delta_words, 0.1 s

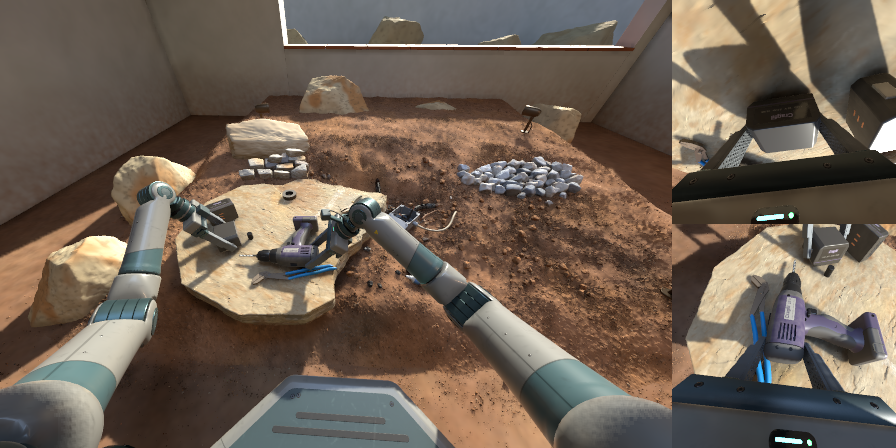R -81 582 484, -61 78 8, 4 -6 100, 67. L -394 595 584, 45 87 22, -45 0 89, 107. Camera 817, 0 67 74, 100 0 0

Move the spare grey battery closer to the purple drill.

R up 1 tipaway 1 close 10 L down 1 tipaway 0 open 21
